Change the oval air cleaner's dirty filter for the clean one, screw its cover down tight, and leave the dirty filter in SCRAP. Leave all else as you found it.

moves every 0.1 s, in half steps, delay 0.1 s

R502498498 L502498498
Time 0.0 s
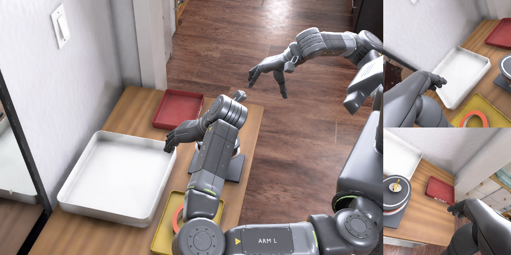C543 R560730533500600500414500552096t515488623i521606624m504606625r487607622l472604602e640712563 L501724459500600500585500448096t515512623i521394624m504394625r487393622l472396602e505701373

B505500506
B517501520
B530502537
B535503544
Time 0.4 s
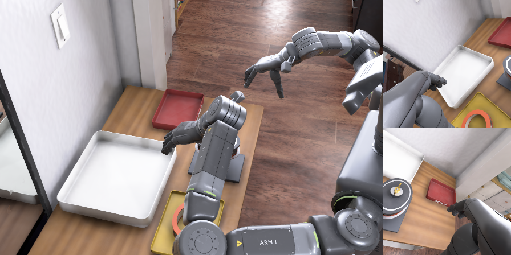C543 R554729532500600500413500549096t515488623i521606624m504606625r487607622l472604602e635712564 L498723456499600500587500451096t515512623i521394624m504394625r487393622l472396602e504701372

B531502538
B518501521
hold
hold
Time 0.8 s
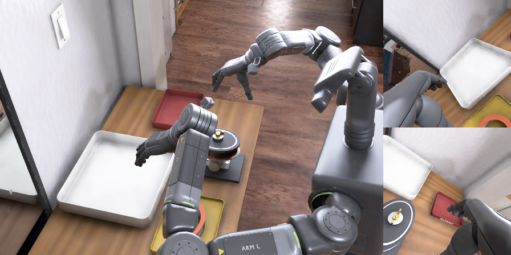C543 R532731531501600500409501541096t515488623i521606624m504606625r487607622l472604602e610713570 L483725450501600500591499459096t515512623i521394624m504394625r487393622l472396602e499702365

hold
hold
hold
hold
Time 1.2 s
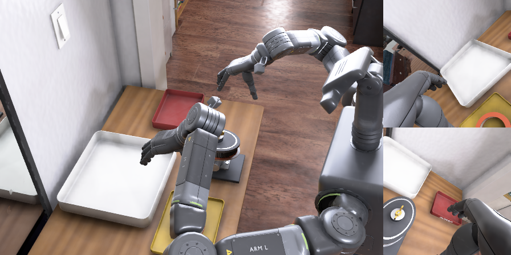C543 R535730530500600500409500541096t515488623i521606624m504606625r487607622l472604602e611712570 L486724450500600500591500459096t515512623i521394624m504394625r487393622l472396602e499701365

hold
hold
hold
hold
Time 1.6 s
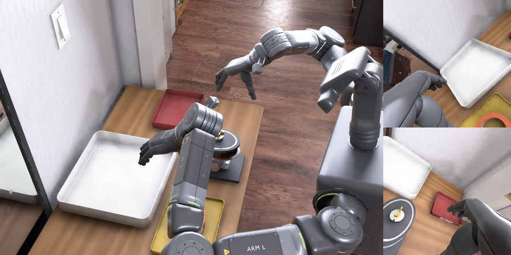C543 R535730530500600500409500541096t515488623i521606624m504606625r487607622l472604602e611712570 L485724450500600500591500459096t515512623i521394624m504394625r487393622l472396602e499701365

hold
Ri499500500m500496500
Ri497500500m500476497r500484501l500495502
Ri496500500m501450480r500456492l502471507
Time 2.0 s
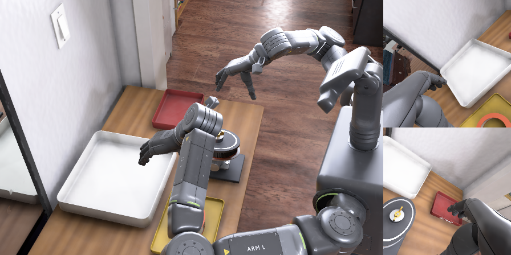C543 R534730530500600500409500541096t515488623i520606624m504603625r487606622l472604602e611712570 L485724450500600500591500459096t515512623i521394624m504394625r487393622l472396602e499701365

Ri495500500m502446456r502439465l506443491
Rm502467457r503454448l507443463
Rm501489475l504469455
Rm500498493l501493468
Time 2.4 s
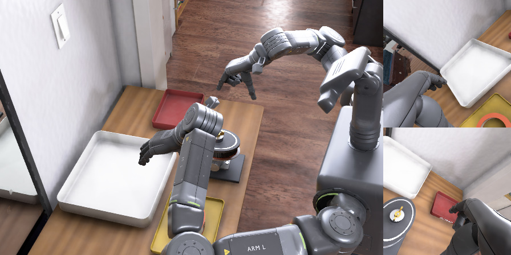C543 R535730530500600500409500541072t515488623i515605624m506545581r490540579l479539581e611712570 L485724450500600500591500459096t515512623i521394624m504394625r487393622l472396602e499701365

Rm500499495l500500490
Rr500501496l501500496
Rr500501496
R499498496500502500500t500504501i500490502l500501498 L501496494
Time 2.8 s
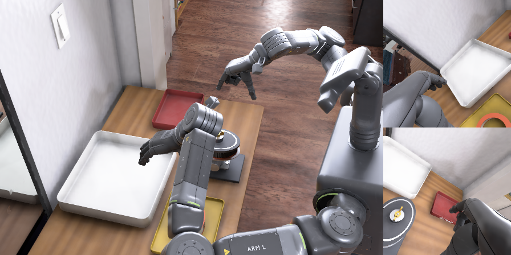C543 R534730530500600500409500541072t515488623i515605624m506544575r490540568l479538561e611712570 L485724450500600500591500459096t515512623i521394624m504394625r487393622l472396602e499701365

R496498489500508500500t500510502i500484502 L497494482
R490500479500514502500t500511501i500484501 L492490467
R484506468500524502500t500513500i500489500 L485488450
R478512459500532500500t500510500i500489500e434482484 L479484433
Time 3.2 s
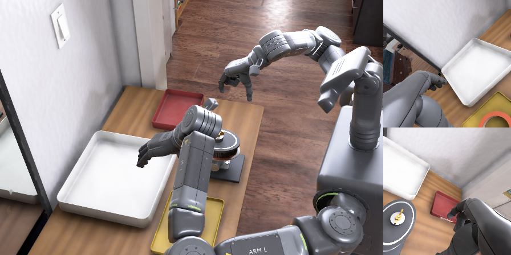C543 R533730528500600500411500546053t515499625i515588626m506544574r490540566l479539560e608712569 L484723446500600500591500459096t515512623i521394624m504394625r487393622l472396602e500702363

R473518454500538498500t500511500i500488500e422468476 L474482417
R473522452502540500500t500512500i500489500e422464472 L471478408
R473526454502540500500t500510500i500488500e423470470 L470478404
R476530456500542500500t500510500i500489500e424470463 L470476404
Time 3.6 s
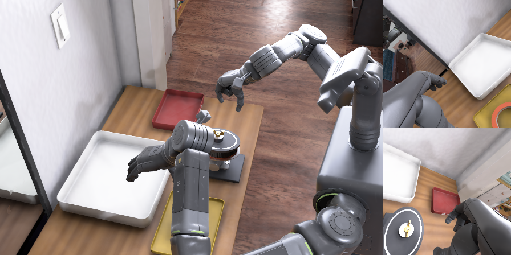C543 R528734520500600500426500567031t515513625i515575626m506544574r490540566l479539560e594708565 L479720431500600500591500459096t515512623i521394624m504394625r487393622l472396602e505703350

R476532458500542500500t500509500i500494500e428470461 L470476406
R476532460500540500500t500510500i500496500e431470456 L473478409
R479528463500536500500t500501499i500495499e439474456 L475480421
R482524469500532500500t501513496i502483495m500500498r500500498l500500498e450476462 L482484436
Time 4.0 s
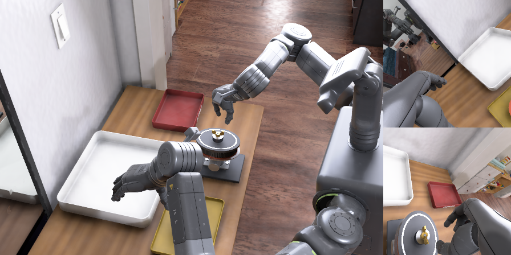C543 R523741512500600500446500584016t515524625i515566626m506543574r490540566l479539560e580702558 L473716413500600500591500459096t515512623i521394624m504394625r487393622l472396602e513705337

R488518478500524502500t500504500i499500500m500500501r499500500l501500500e464480470 L487488454
R494512487500516500500t500508499i501495499m500500499r500500499l500500499e478484480 L493490471
Rt499495502i499509502m500500501r500500501l500500501
Rt499498501 L502494498
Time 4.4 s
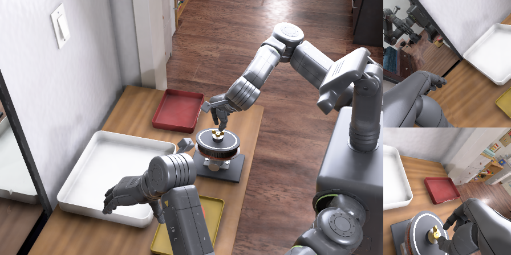C543 R520744508500600501459500591005t516531623i516558624m506544574r490540565l479539559e573698552 L470715404500600500591500459096t515512623i521394624m504394625r487393622l472396602e517706331

hold
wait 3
L504496501
R504496501 L505494503
hold
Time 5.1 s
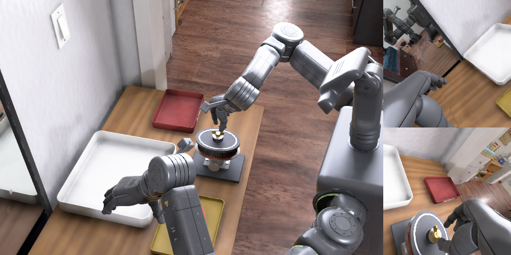C543 R520744507501600500459500591011t515528624i515565625m506544574r490540566l478539560e572698551 L470714404500600500591500459096t515512623i521394624m504394625r487393622l472396602e518706331

hold
hold
R502506502
R502516502e502496502
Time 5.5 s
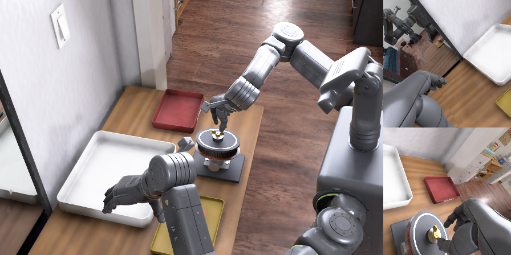C543 R521744508501600500459500591011t515528624i515565625m506544574r490540566l478539560e572697551 L470714404500600500591500459096t515512623i521394624m504394625r487393622l472396602e517706331

R502526502e502494502
R502528502e502490500
R502528500e497496496
R502522500500494502500e504490501
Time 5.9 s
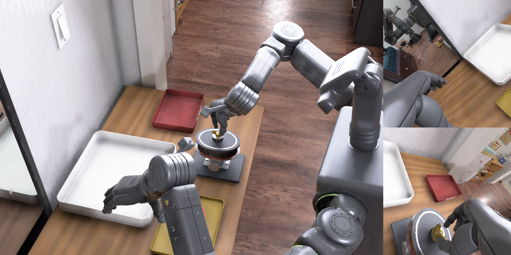C543 R521749508501600500459500591011t515528624i515565625m506544574r490540566l478539560e573697551 L470714404500600500591500459096t515512623i521394624m504394625r487393622l472396602e517706331

R502514502498468502500e528468511
R502506502498438500500e554464529
R504498501500422500500
R506498501500424500500
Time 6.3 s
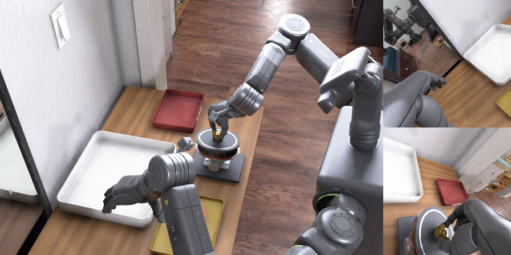C543 R520752508500600500438500578011t515528624i515565625m506544574r490540566l478539560e577692553 L470714404500600500591500459096t515512623i521394624m504394625r487393622l472396602e517705331

R502496502500436502500e556524538
R500498500498444500500
R500498500500444500500
R500498498500444500500i500498500
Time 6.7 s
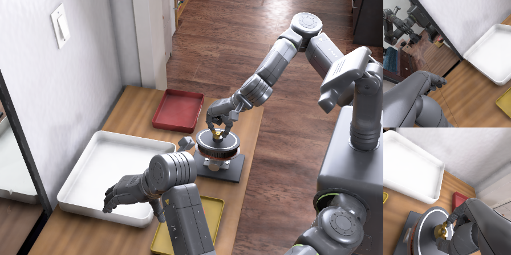C543 R521752508501600500411500546014t519527625i515567626m506544574r490540566l478539560e588695560 L471714405500600500591500459096t515512623i521394624m504394625r487393622l472396602e517706331

R499498496500454502500t494502499
R499498496498466502500t493503499i501497499
R501498496498474500500t492503499 L502498498
R501498496498478500500t492504499
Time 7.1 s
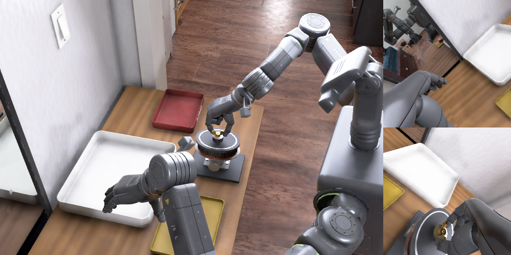C543 R521752508500600500402500520014t518526625i515566625m506544574r490540566l478539560e595698564 L470714405500600500591500459096t515512623i521394624m504394625r487393622l472396602e517706331

R501498496500478500500i500497500
R502498500500480500500t500504499i501496499
R502496500500486500500t503508498i501492498m500500497r500500498l501500498
Ri501493498r500500497
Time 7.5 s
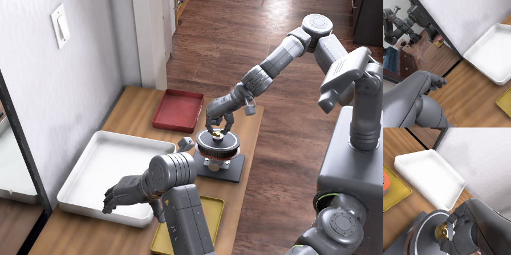C543 R521752508500600500400500507010t513529624i515564625m506543574r490540566l478539560e598699565 L470714404500600500591500459096t515512623i521394624m504394625r487393622l472396602e518706331

Rt502504500i501494499m500500497r500500497l501500497
Rt500500501i501497499m500500497r500500497
Rt499498501i500498500m500500497r500500497l500500498
R504498499500506500500t500499500i500499500m500500499r500500499l500500499
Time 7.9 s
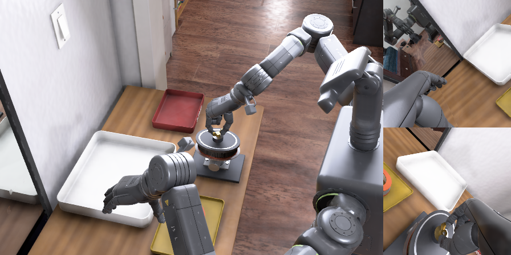C543 R520752508500600500400500505005t515533624i516563625m506544570r490540562l479539556e599699566 L470714404500600500591500459096t515512623i521394624m504394625r487393622l472396602e518706331

R504500499500514500500t500501499i500499500m500500502r500500502l500500501
R506498499500520500500t500500499i500500499r500500502
R508498499500520500500t500499500i500501500
R512496498500514500500t500497500i500502500
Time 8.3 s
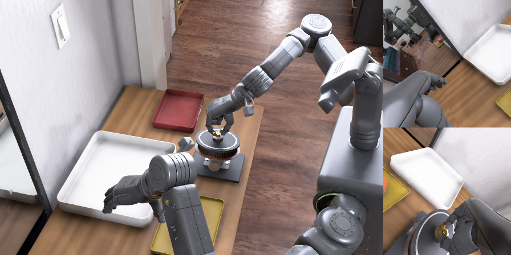C543 R521752508500600500401500514006t515533623i515564625m506544571r490540563l479539557e597699565 L470714404500600500591500459096t515512623i521394624m504394625r487393622l472396602e518706331

R514496497t500496500i500502500
R513498494501504506500t500490501i500509500m500500501r500500501l500500501
R510502488503506514500t500490501i500509500m500500502r500500502l500500502
R510504478504508520500t500492501i500508500
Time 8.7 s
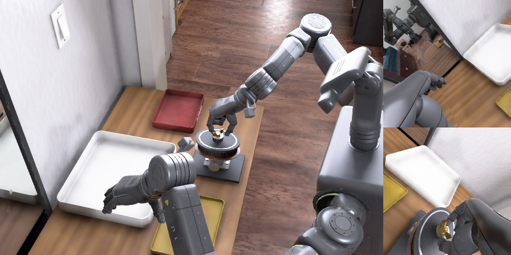C543 R523752507498600501402498520017t515526624i515572625m506544572r490540564l479539558e597698565 L470714404500600500591500459096t515512623i521394624m504394625r487393622l472396602e518706331

R513506469506512521500t500495500i500505499m500500502e472502491
R522504465505516517500r500500501l500500501e463498487
R533500467502518512500i501499500e465490484
R539498481501518504500i501496500
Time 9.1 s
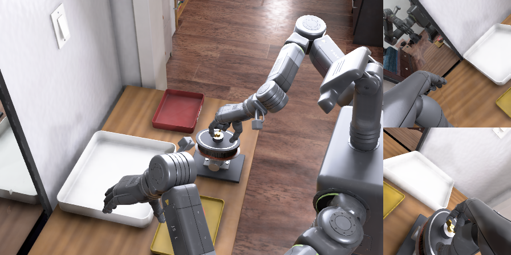C543 R525753502486599504405485528028t515520624i514581625m506544574r490540566l478539559e593699563 L470714405500600500591500459096t515512623i521394624m504394625r487393622l472396602e517706331

R544496498500518500500i501494500
R537498515500520498500i501492500
R528498529500520500500i500491500
R509498539500520500500i500492500
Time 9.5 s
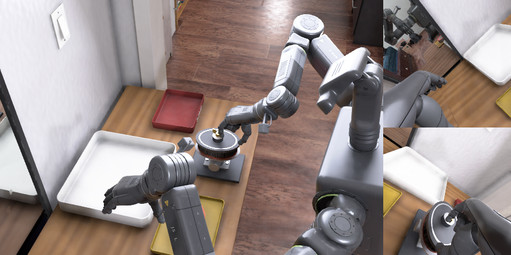C543 R532753502486599506410484540027t515519624i516578625m506544574r490540566l478539560e590697562 L470714404500600500591500459096t515512623i521394624m504394625r487393622l472396602e517706331

R493498540500520500500i499495500
R476498535500520500500
R463500521500520500500i499501500
R456500502500520500500i499503500
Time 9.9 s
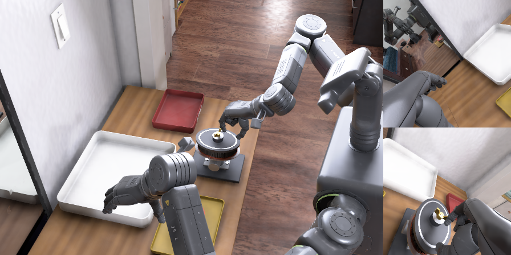C543 R530752508486599508415484551022t515519624i516569625m506544574r490540566l478539560e592698563 L471714404500600500591500459096t515512623i521394624m504394625r487393622l472396602e517706331

R455500486500520500500i499505500
R462498468500520500500i499507501
R476496456500520500500i499507501
R492496449500520500500i500505501e429482448
